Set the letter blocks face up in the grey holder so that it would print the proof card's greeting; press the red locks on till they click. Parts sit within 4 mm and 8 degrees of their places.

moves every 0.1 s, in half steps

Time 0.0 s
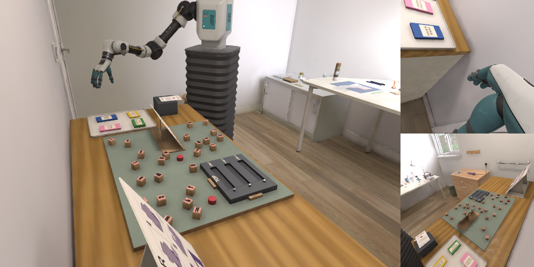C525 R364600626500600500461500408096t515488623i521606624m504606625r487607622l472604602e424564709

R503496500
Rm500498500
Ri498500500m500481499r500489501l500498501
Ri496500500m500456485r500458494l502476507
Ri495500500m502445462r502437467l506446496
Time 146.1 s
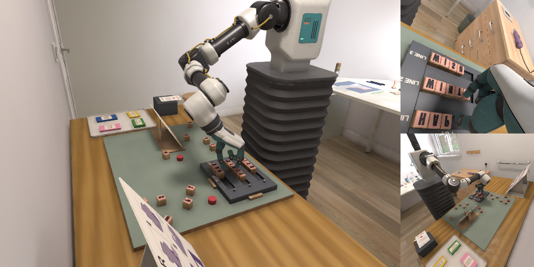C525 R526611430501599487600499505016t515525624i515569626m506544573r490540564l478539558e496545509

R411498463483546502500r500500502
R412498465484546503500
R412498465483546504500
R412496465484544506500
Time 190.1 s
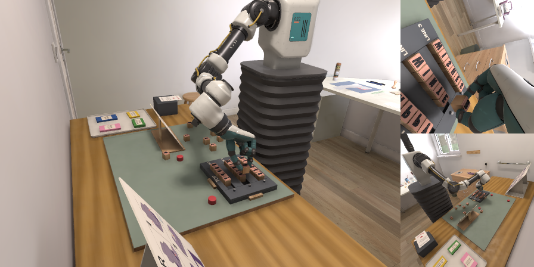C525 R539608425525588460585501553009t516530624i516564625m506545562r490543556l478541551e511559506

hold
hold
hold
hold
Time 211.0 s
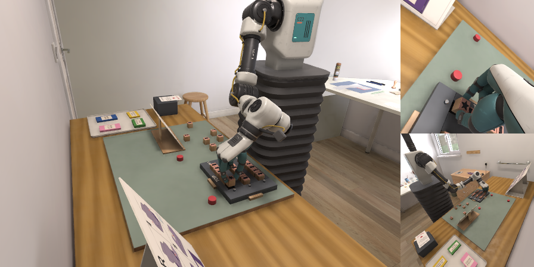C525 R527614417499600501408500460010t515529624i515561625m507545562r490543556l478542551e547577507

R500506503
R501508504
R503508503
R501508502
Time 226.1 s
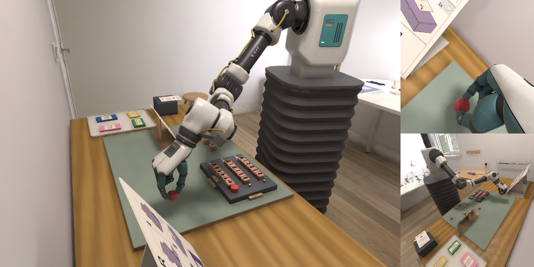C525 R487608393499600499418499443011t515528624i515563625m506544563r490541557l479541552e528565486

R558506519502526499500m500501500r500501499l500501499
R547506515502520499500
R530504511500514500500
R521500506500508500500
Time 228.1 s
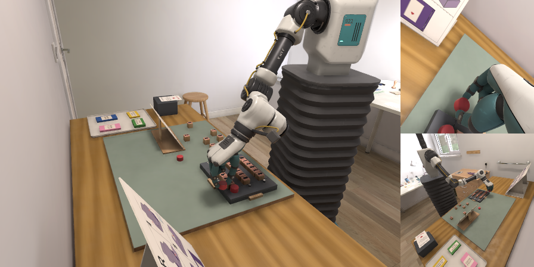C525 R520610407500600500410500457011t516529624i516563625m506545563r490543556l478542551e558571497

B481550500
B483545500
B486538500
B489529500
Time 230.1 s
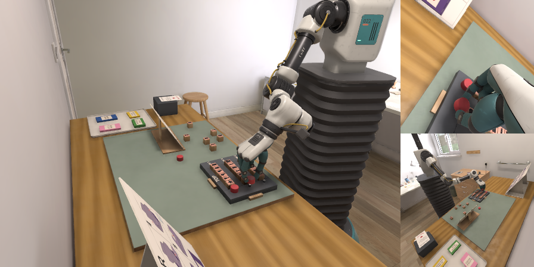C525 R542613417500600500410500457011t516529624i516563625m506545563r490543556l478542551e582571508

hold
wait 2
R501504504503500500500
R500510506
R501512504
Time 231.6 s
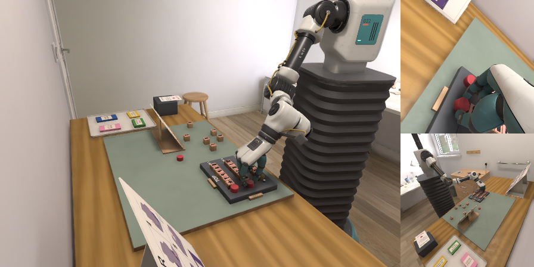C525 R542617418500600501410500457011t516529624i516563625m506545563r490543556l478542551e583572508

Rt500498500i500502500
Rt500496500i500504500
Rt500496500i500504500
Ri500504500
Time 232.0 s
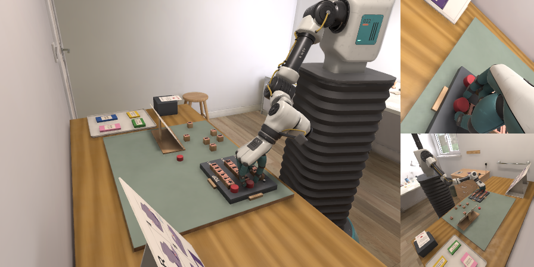C525 R542617418500600501410500457017t516525624i516567626m506545563r490543556l478542551e583572508

Rt500499500m500499505r500498503l500499501
Rt499500500m500498507r500498507l500498505
R503492500i499501500m500498508r500499505l500498504
R503484500m500500506r500500503l501499506
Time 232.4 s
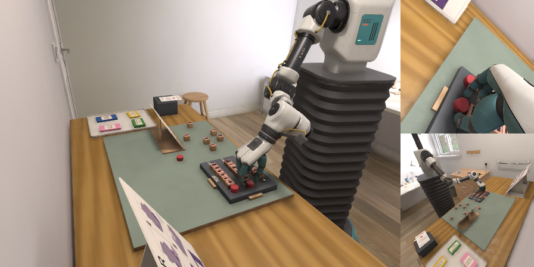C525 R542617418500600501410501457018t515524624i516570626m506543570r490541561l478540554e583572508

R501472502m500500502r500500502
R501466502m500500502l501500504
R495468507500504500500m500500502r500500502l500500502
R483476514500510500500r500500502
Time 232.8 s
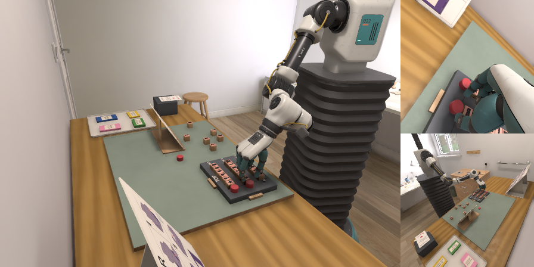C525 R542612418500600501409500458018t515524624i515570626m506543573r490541564l479539559e581571508

R467486529500518500500
R451490542500526500500r500500502
R436490555500532500500r500499501
R423488563500540500500
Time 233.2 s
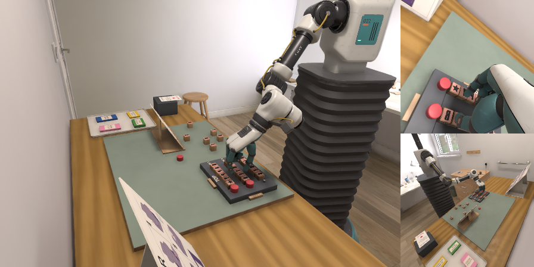C525 R532610426500600501404501473018t515524624i515570626m506543574r490541566l479539559e574567512

R417488569498544501500
R415490570498544501500
R415494570501544502500
R415496570501544502500
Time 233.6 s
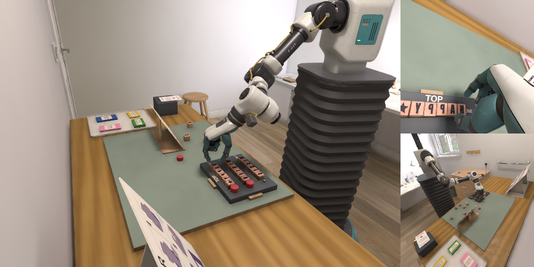C525 R514609440500600500400500504018t515524624i515570626m506543574r490540566l479539559e563560517

R417498569500544500500
R417500569500544500500
R421500565500542500500
R430502560501538502500
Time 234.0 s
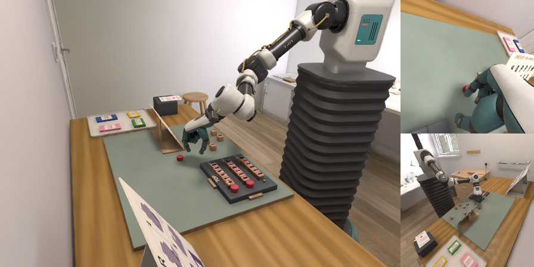C525 R499609452500600500405500531018t515524624i515570626m506543574r490540566l479539559e557553519

R442500549501532502500
R454500539501524502500
R468498530500518500500
R481498521500512500500
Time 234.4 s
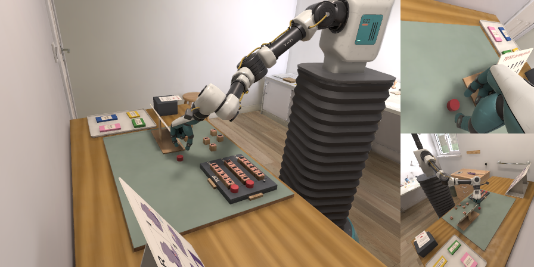C525 R487610461500600500414500550018t515524624i515570626m506543574r490540566l479539559e556551515

R491498511
R500498506501502502500
R503496503
hold
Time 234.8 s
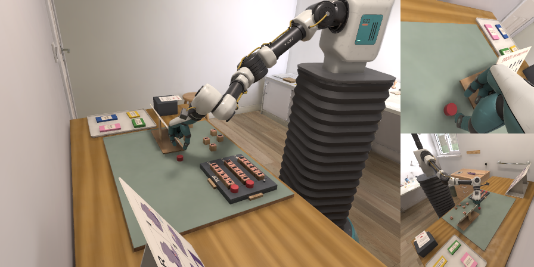C525 R485611463500600501416500554018t515524624i515570626m506543574r490540566l479539559e556550514

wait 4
R504494502
hold
hold
hold
R504504502
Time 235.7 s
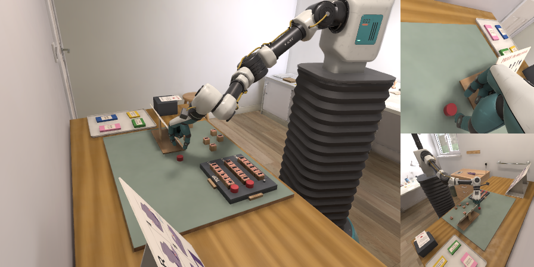C525 R485610463500600501416500554018t515524624i515570626m506543574r490540566l479539559e556550514

R504514502
R504524502497500500500
R503530500
R503540503
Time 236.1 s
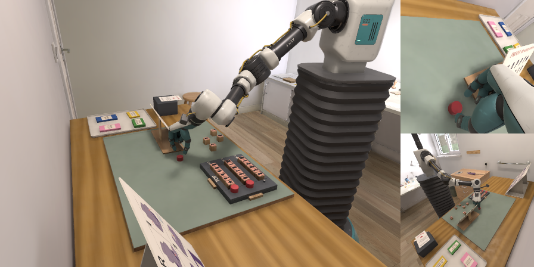C525 R485617463500600500416501554018t515524624i515570626m506543574r490540566l479539559e558552512

R503540503t500504500i500494500
R504530502
R504514502t500504500i500494500
R504504502t500504500i501494500
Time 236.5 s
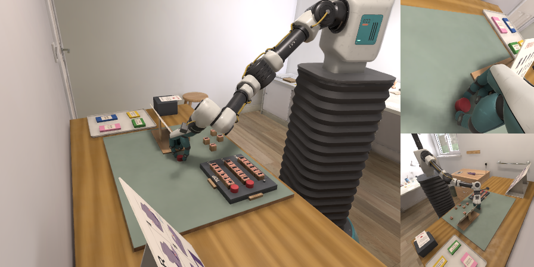C525 R485623463500600500416501554012t515527624i515565626m506543574r490540566l479539559e562555507

Rt500499500i500498499
Rt501504499i501494498m500500499
R504494502t501510497i501489496m500500497r500500497l500500497
R504486502t501513496i502488496l501500497
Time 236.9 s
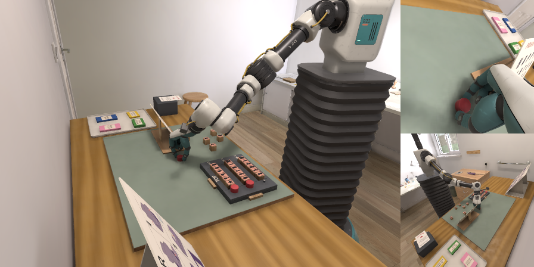C525 R485623463500600500416500554011t515527624i515563625m506543573r490540565l479539559e562555507

R503476503m500500497r500500497
R503462503t501512497m500500497r500500497l501501498
R507452502m500500497l500500498
R516448494500496500500m500500497r500500497l500500498
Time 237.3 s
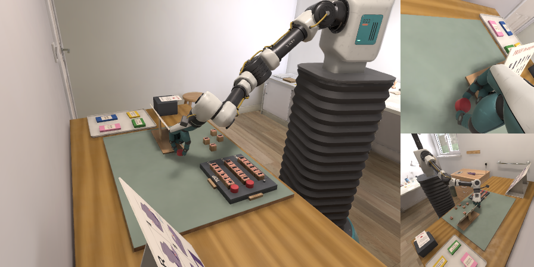C525 R485617463500600500416500554010t515528624i516563625m506543569r490540561l479540555e559553512

R529454488500490500500m500500497r500500497l500500498
R549464477500482500500
R566474467500474500500i501489497m500500497r500501498l500501498
R581482457502468499500
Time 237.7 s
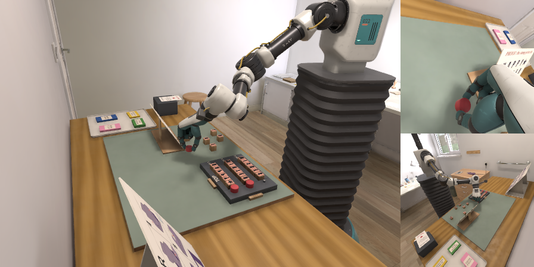C525 R494610458500600499410500544010t515528624i516563625m507543566r491540558l479540553e555551520

R589488450502464499500
R594492446500462500500m500501498r499501499l500501499
R592494448500462500500
R593496449500462500500
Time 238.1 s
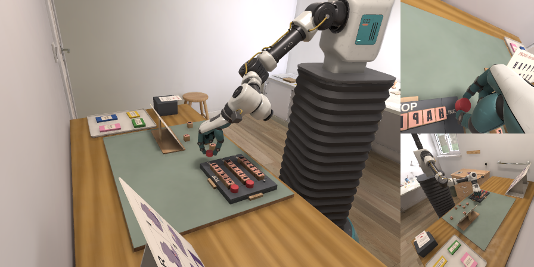C525 R514608447500600500401500516010t515528624i515563625m507544563r490541557l478542552e559557522

R594496446499462498500m500501499r500501499
R592498448499462498500
R592500448500462500500
R592502448500462500500
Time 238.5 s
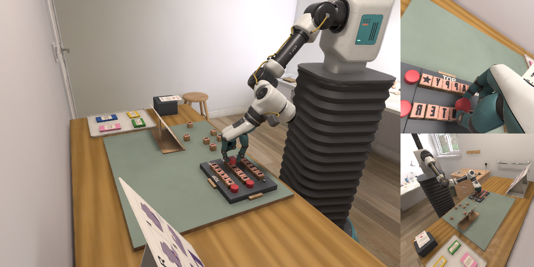C525 R533609436500600500401500489011t515528624i515563625m507545562r490542556l478542551e568566520

R592502448500462500500
R583502453500466500500
R573504459500470500500
R559502468499476498500
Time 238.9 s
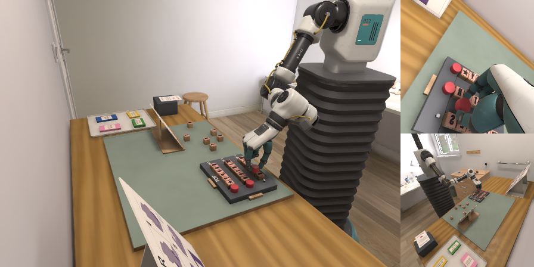C525 R549610426500600500406500466011t515528624i515563625m507545562r490542556l478542551e581573515

R547502475499482498500
R531500484500488500500
R521498490500492500500
hold
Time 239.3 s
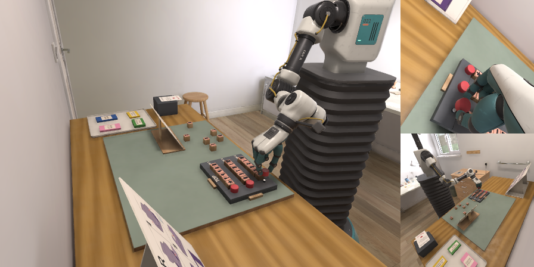C525 R554610423500600500409500459011t515528624i515563625m507545562r490542556l478542551e586575513

hold
R501498502
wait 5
R501498502
hold
hold
hold
R503506500
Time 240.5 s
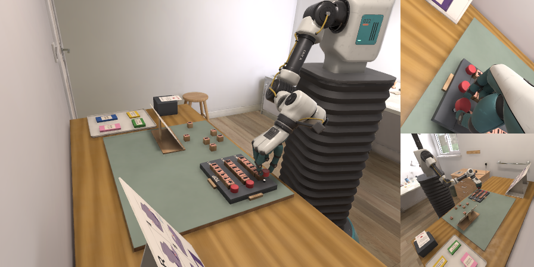C525 R555611423500600500409500458011t515528624i515563625m507545562r490542556l478542551e586575513

R504516502
R504522505
R501520504
R501516504
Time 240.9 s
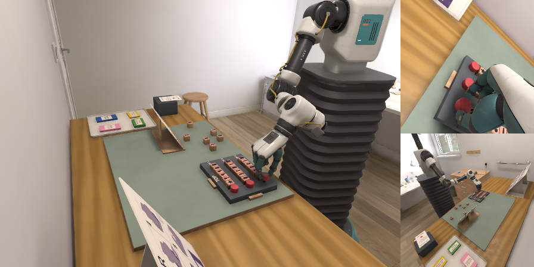C525 R555615423500600500409500458011t515528624i515563625m507545562r490542556l478542551e588576514

R501510502
R501506502
R501506502
hold
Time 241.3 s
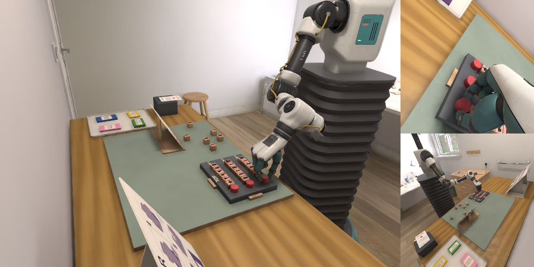C525 R555617423500600500409500458011t515528624i515563625m507545562r490542556l478542551e588576514

hold
hold
Rt501509498i501491498r500501499
Rt500503499i500497499r500501500
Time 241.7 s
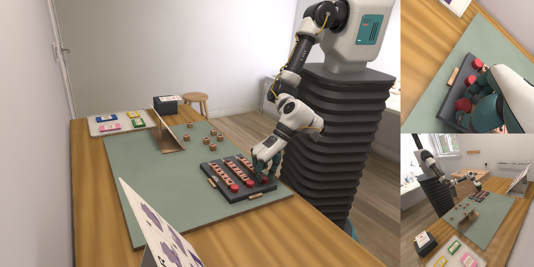C525 R555618423500600500409500458011t515528624i515563625m507545562r490542556l478542551e588577514

Rt500499500i500501500r500499500
Rt500497500i500503500r500499500
Rt500497500i500504500
hold
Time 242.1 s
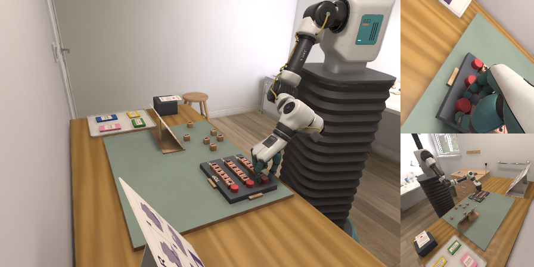C525 R555618423500600500409500458015t515525624i515566625m507545562r490542556l478542551e588577514

Rt500499500i500503500m500499502r500500502l500499501
Ri500502500m500498507
R503496500i500502500m500499508r500499506l500498505
R503488500m500499507r500499504l500500504
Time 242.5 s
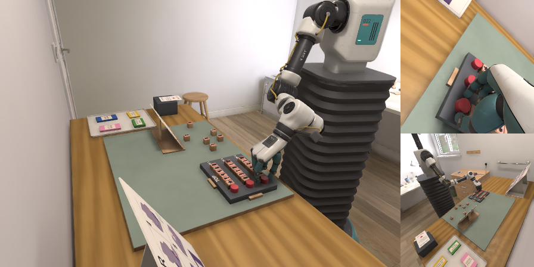C525 R555618423500600500409500458017t515524624i515569625m507543568r490541559l478540553e588576514

R503478500m500500505l500499503
R501468502m500500502r500500502l500500502
R501464502m500500502
R501474502m500500502r500500502l501500502
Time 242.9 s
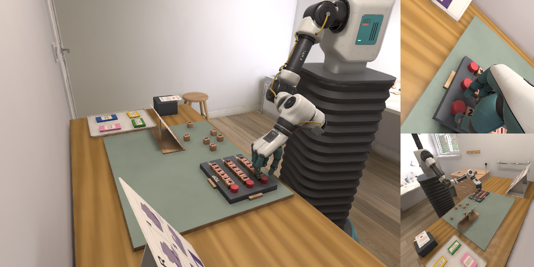C525 R555613423500600500409500458018t515524624i515570625m507543572r490540562l478540557e587576514

Rr500500502
Rr500500502
Rr500500502l500500501
hold
Rt504502501i500504500m499500501
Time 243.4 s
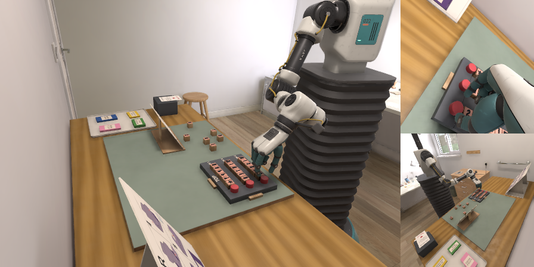C525 R555612423500600500409500458017t515524624i515570625m507543574r490540566l478540559e587576514

Rt528514498i500524499m499501514r500499507l500500501
Rt547534486i503549491m497530546r498507532l500500516
Rt547552469i508560478m497582544r494547553l492521541
Rt522560457i509545477m499601515r491592534l481564537
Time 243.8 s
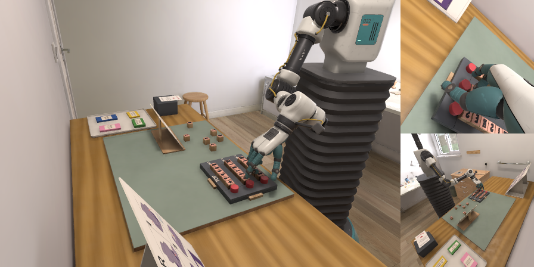C525 R555612423500600500409500458032t568564605i520626612m503595627r486563614l477547590e587576514

Rt496550461i508523483m501577486r492592502l480580510
Rt485530477i505508492r499560478l488557490
Rt490511493i501499501m500507494l498521488
Rt496494506i494477518m499480512r502497502l501502498
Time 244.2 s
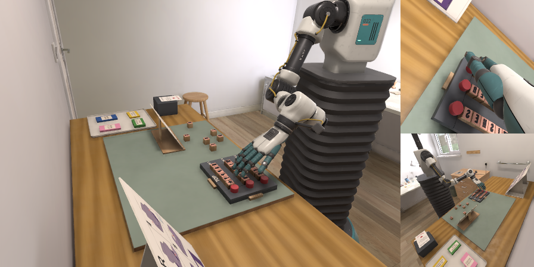C525 R555612423500600500409500458025t559602575i526638603m504647608r483642600l460617591e587576514

Rt495479513i491445528m499433515r503451520l503480511
Rt485465512i492422520m501404483r506409500l511440506
Rt473457503i498432506m503422457r506412461l517426478
Rt471461493i500461497m502463457r504449451l513446461
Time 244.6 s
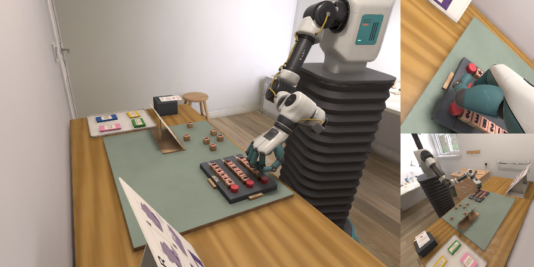C525 R555612423500600500409500458000t543571588i516561628m505551599r488553603l469557597e587576514

Rt481475494i501488497r502486468l509481463
Rt489489497i500497499m500498493
Rt495497498m500500495r500500494l501500494
R503500503t497498499
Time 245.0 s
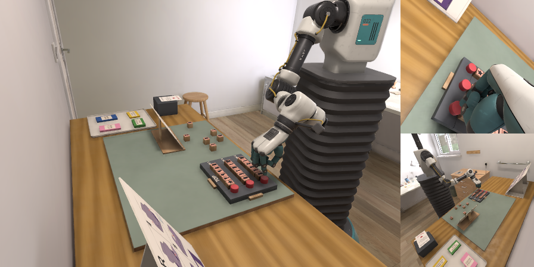C525 R555612423500600500409500458000t523546582i517549625m506543576r490540569l478538560e587576514

R502504506500498500500i500498500r500501496
R504510507t498499499i500499500
R503512503498498501500t499499499
R503514500
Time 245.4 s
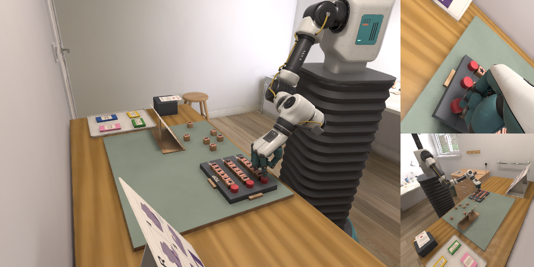C525 R555614424500600500410500457000t521544581i517548624m506544575r490540566l478538560e587576515

R503516503
R504520505
R505528506
R506536508i500502501
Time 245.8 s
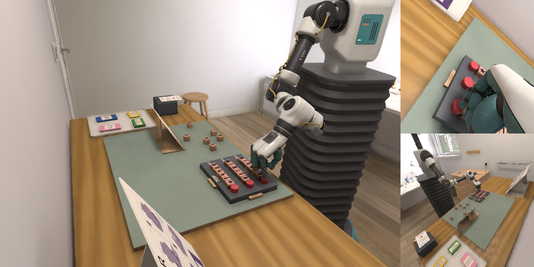C525 R554615424498600498410498457000t521544580i518545624m506544575r490540566l478538560e587576516

R506542508i499503501
R508546509i499505502
Ri499505502
Ri499506502
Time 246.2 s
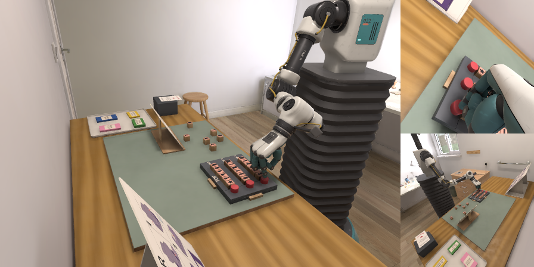C525 R554615424498600496410496457000t521544580i518544623m506544575r490540566l478538560e587576516

Ri499508502
Ri499507502
R509542508i499506502
R508530506
